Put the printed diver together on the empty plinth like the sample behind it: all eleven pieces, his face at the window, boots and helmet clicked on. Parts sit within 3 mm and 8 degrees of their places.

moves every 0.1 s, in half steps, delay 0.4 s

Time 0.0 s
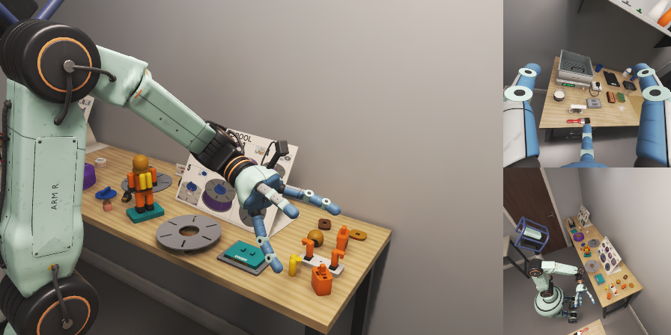C523 R520596394563532429423512437142t500418647i571541647m429541647e432526387

hold
B503502502
B511506508
B522512515
B532517522
B541523528
B548527533
B554530537
B556532539
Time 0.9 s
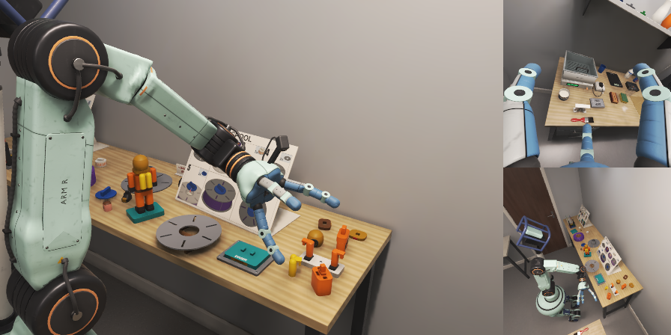C523 R523595407566532432426512434142t500418647i571541647m429541647e435526396

B556532539
B554531538
B550528535
B544525531
B537521526
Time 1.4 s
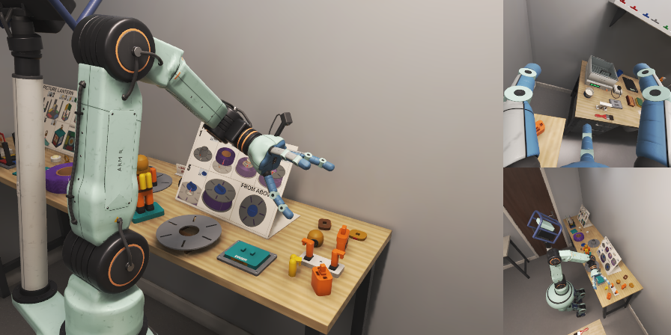C523 R530596452575532442436512424142t500418647i571541647m429541647e444526428

B528516520
B517509512
hold
hold
hold
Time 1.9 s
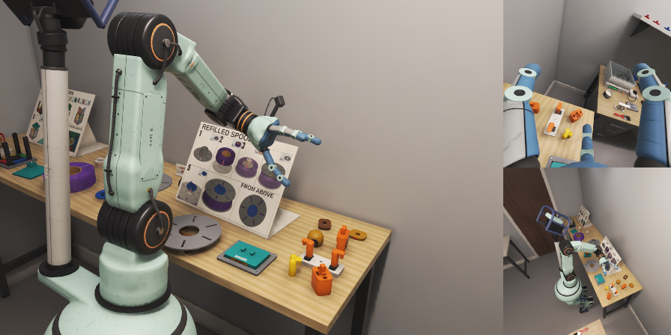C523 R530596488581532450444512418142t500418647i571541647m429541647e447526454

hold
hold
hold
hold
hold
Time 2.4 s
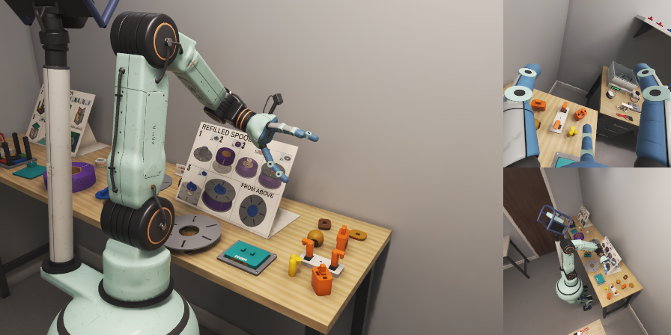C523 R529596489581532451445512417142t500418647i571541647m429541647e448526456

R500494500
R500480502e500480500
R500464502e501460504
R502460501e501452506
R502472501e503462505
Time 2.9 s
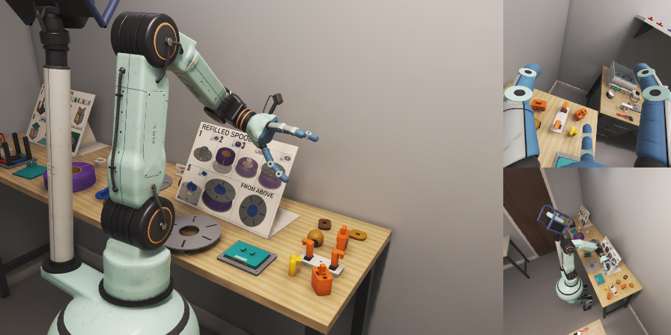C523 R530595489581532451445512417142t500418647i571541647m429541647e447525456

Re501480506
R497500497
hold
hold
hold
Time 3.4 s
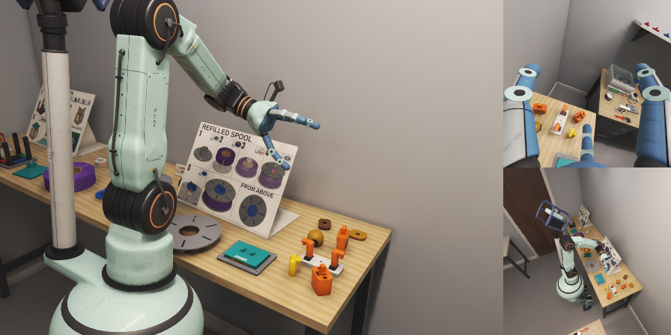C523 R530587489581532451445512417142t500418647i571541647m429541647e448516457

hold
B496502492
B487505475
B478509458
B472512447
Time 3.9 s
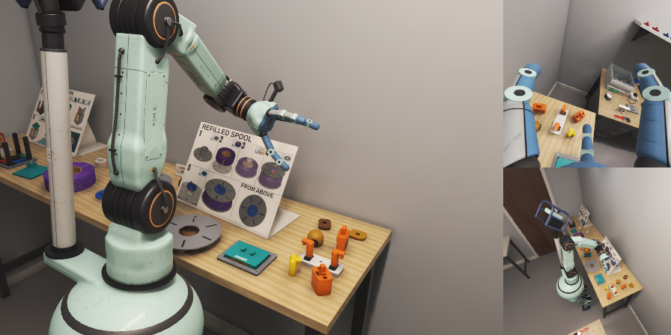C523 R530587489581532451445512417142t500418647i571541647m429541647e448516456

B472513446
B476511453
B484507468
B493503487
hold
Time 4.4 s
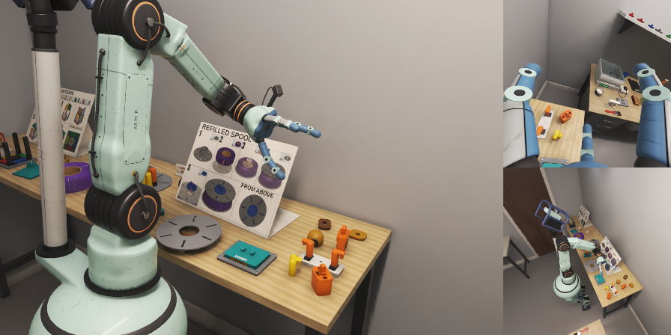C523 R524587469573532439433512426142t500418647i571541647m429541647e438516449

hold
hold
hold
hold
hold
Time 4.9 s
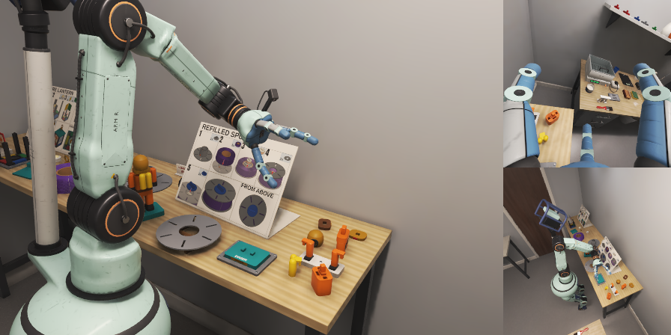C523 R522587462569532435429512430142t500418647i571541647m429541647e435516447

R499502503t500501500i499500500m501500500
R487506519505498497500t500512500i490494500m510494500
R470510539513498496500
R455516559523496493500t500511499i491495499m509495499
R445520575529494491500t500507499i491495499m509495499
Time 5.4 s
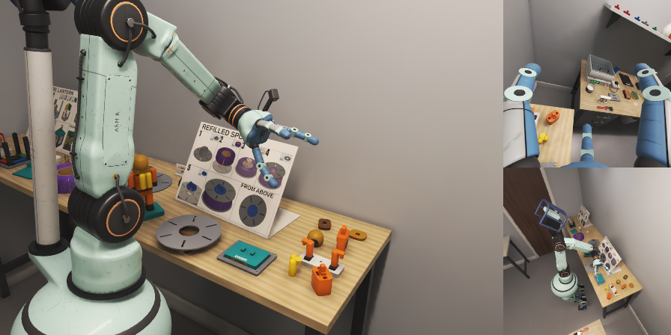C523 R521587462569532435429512430142t500418647i571541647m429541647e435516447

R434524589537494489500t500506500i490495500m510495500
R429528598544496490500t500505500i490494500m510494500
R427530602549496492500t500506500i489494500m511494500
R426530600553496495500t500507500i490494500m510494500
R424528601556498497500t500508500i490494500m510494500
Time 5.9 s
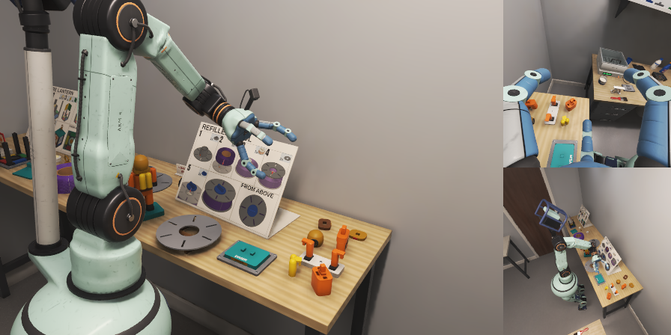C523 R509592479575540447434533432113t500434646i555532646m445532646e434516448

R426526600556500502500t500508500i490494500m510494500
R427526602556502506500t500508500i490494500m510494500
R427526602556502511500t500509500i490494500m510494500
R425524602556504515500t500509500i496497500m504497500
R424524601554508521500t500512500i496497500m504497500
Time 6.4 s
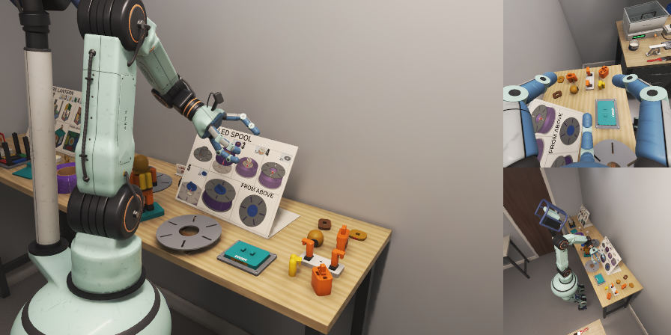C523 R489600507578556471438564455084t500445647i541524647m459524647e434517453

R426520600549510523500t500512500m502499500
R425518602546512527500t500505499i491495498m509495498
R422516601543514530500t500518495i474485489m526485489
R421516600538514533500t500506499i493497498m507496498
R418520592531516536500t500500501i507504502m493504502
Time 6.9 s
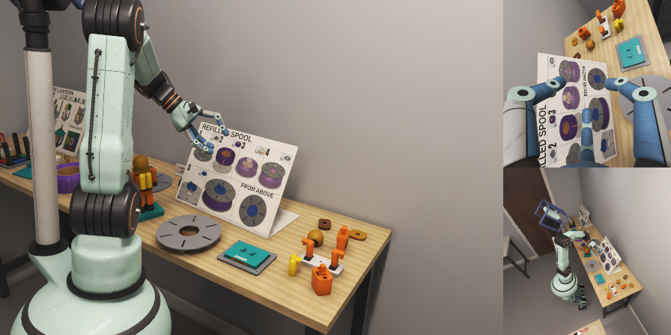C523 R466607538566575501425566497058t500462647i532518647m468518647e432519460

R412528584527518538500
R407540573520520537500
R402550564515520535500
R400558555510522535500
R398564546506524535500
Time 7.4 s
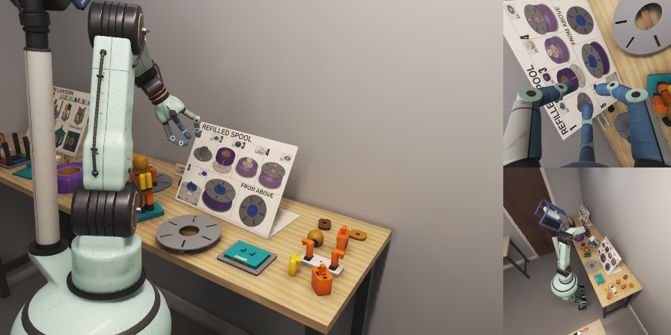C523 R445613560544588515412540524047t500466646i527515646m473515646e429522472

R398568538499522531500
R397572531496522529500
R398576527492522526500
R401576525491522522500
R407580524489520519500
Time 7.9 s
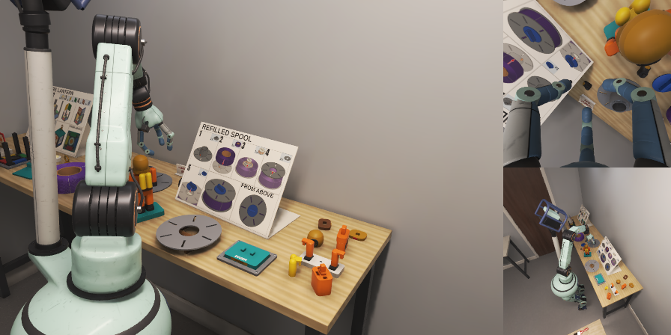C523 R417628574520597514411512545055t500465646i530517646m469517646e423531489

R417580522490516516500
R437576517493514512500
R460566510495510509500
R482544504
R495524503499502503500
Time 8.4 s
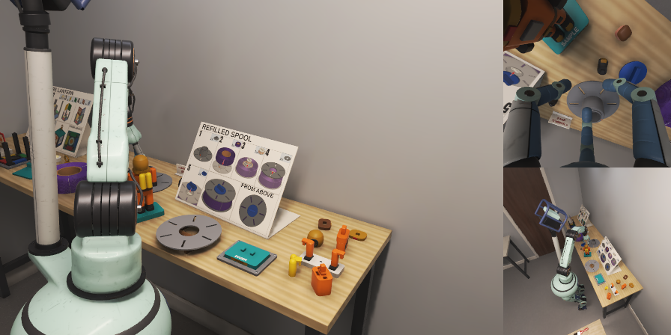C523 R390649580504600503421501561055t500465646i531517646m469517646e413546505

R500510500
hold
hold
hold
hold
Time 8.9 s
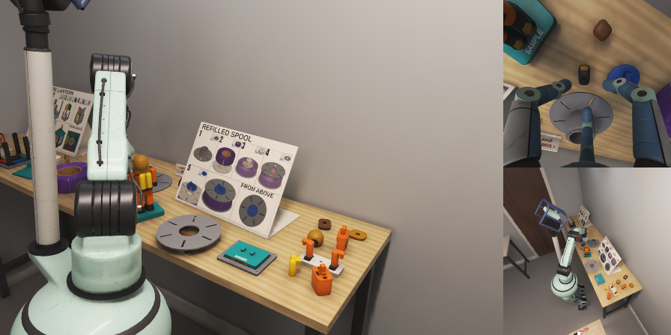C523 R385659581500600500424500565055t500465646i531517646m469517646e410553511

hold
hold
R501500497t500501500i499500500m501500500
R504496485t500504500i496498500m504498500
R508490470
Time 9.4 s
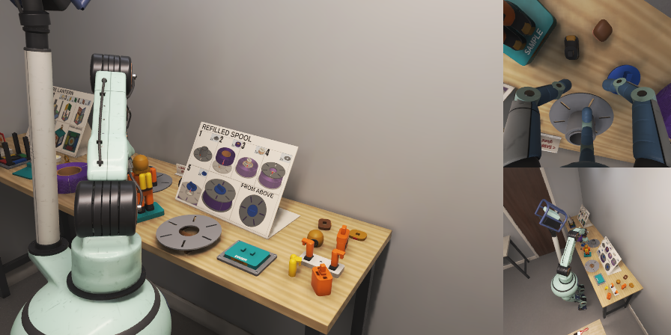C523 R385659581500600500424500565055t500465646i531517646m469517646e410553511

R512486456t500504500i496498500m504498500
R514486447500502500500t500504500i496498500m504498500
R513494449t500500501i499500500m501500500
R511502457499502498500t500511496i486492494m514492494
R507508477t500502500i498499500m502499500
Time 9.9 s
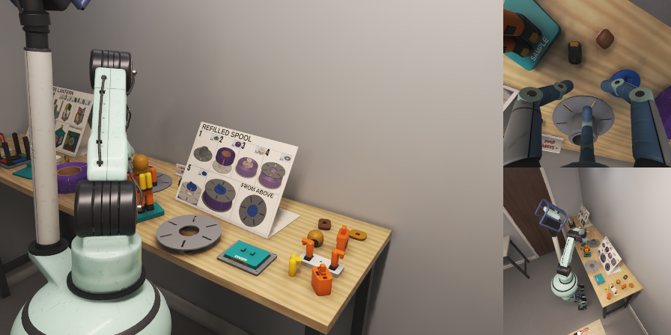C523 R386658575500600500424500565047t500469646i527516646m473516646e412548507

R501510493t500512496i486491494m514491494
R500510500t500497502i504502503m496502503
R500506500i505503502m495502502
hold
hold
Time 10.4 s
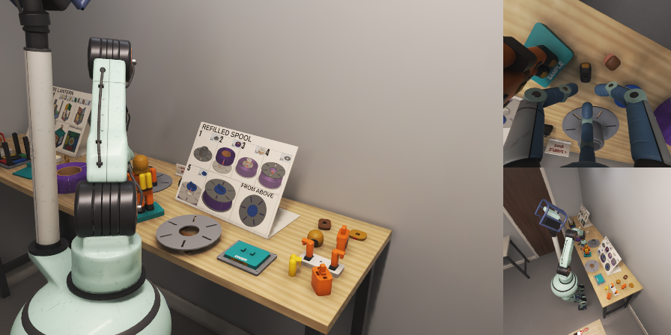C523 R389658566500600500425500566030t500476645i519511644m481511644e413543502

hold
hold
R503516496t500505500i497498500m504498500
R504532494
R502540495501498502500i496498500
R500540496t500501500i499500500m501500500
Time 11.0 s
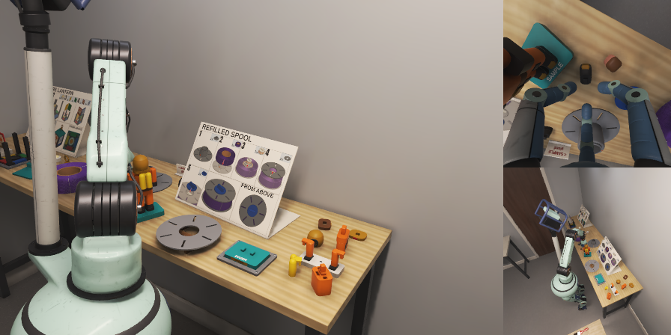C523 R389659566500600500425500566038t500473647i524514646m477513646e413543502

R499534498t500507498i492495497m508495497
R500526500t500501500i499499500m501500500
R500514500t500506498i493496497m507496497
Rt500497501i502501502m497502502
hold
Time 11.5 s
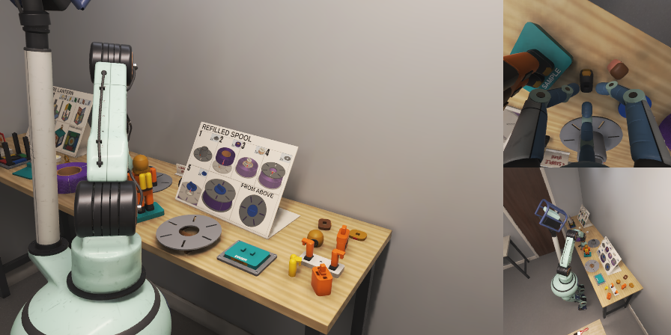C523 R389668565500600500424500565030t500478647i520512646m480511646e413547506

hold
Rt500504501i497498501m503498501
hold
Rt500505500i495497500m505497500
Rt500506500i495497500m505497500
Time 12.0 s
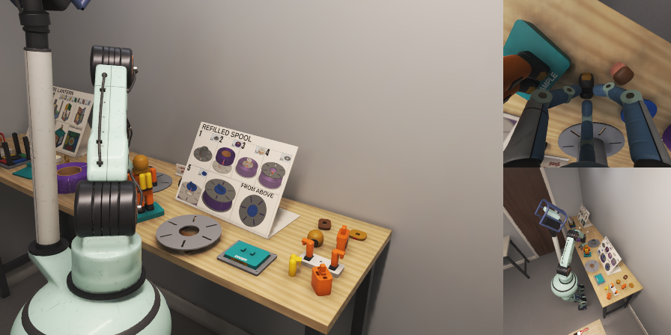C523 R389670565500600500424500565025t500479646i518510646m482510646e412548506

Rt500506500i495497500m505497500
Rt500506500i495497500m505497500
Rt500501499i494497499m506497499
Rt500504498i495497497m505497497
Rt500507496i491495494m509495494
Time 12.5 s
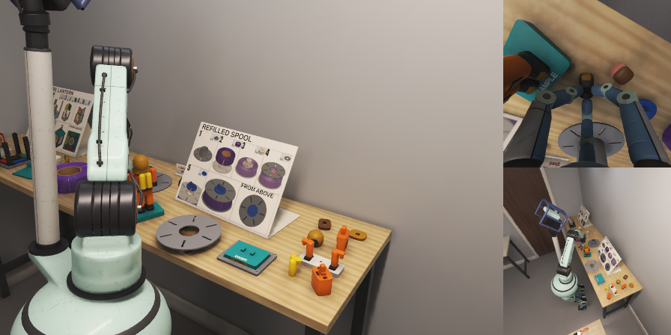C523 R389670565500600500424500565014t500486647i513507647m487508647e412548506

hold
Ri492496495
hold
hold
R504480505
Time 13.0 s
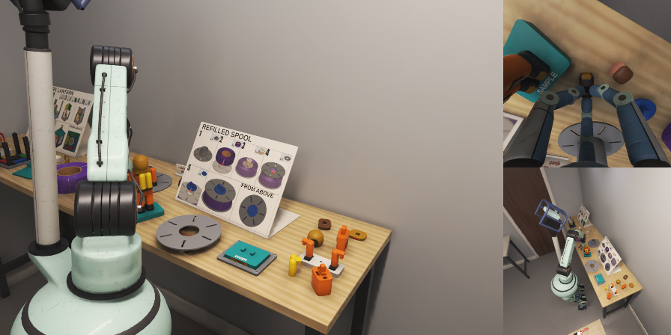C523 R389670565500600501424499565010t500487647i511506647m488507648e412547506

R510456511500502500500
R526438527500504500500
R545426543500506500500
R562416555498508501500
R573414556497508499500
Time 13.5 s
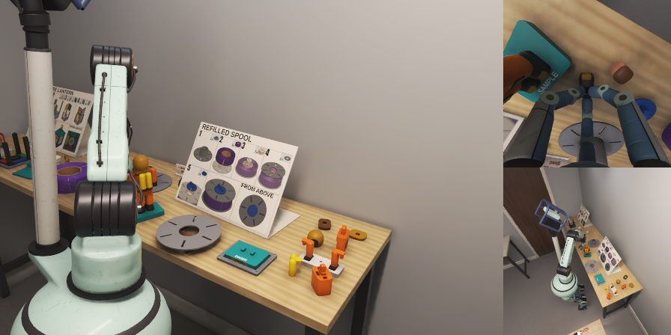C523 R390667566500600501424499565009t500488647i510505646m488507647e413546505

R592428531499508498500
R611446500500510500500
R619472465500510500500
R613496439500510500500
R605514423500512500500
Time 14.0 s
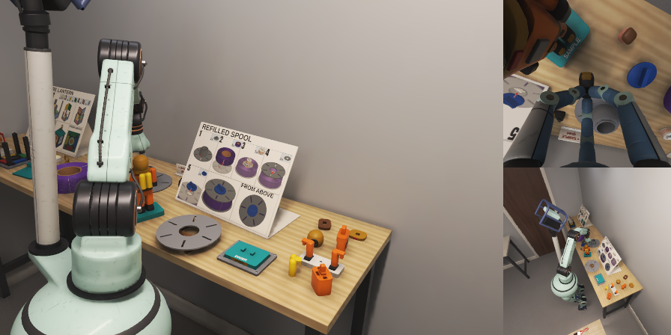C523 R405646578499600500428500570009t500488647i510506646m488507647e422542502

R602522416499512498500
R597526411499512498500
R594526409500512500500
R592526405498512501500
R591524403497510499500
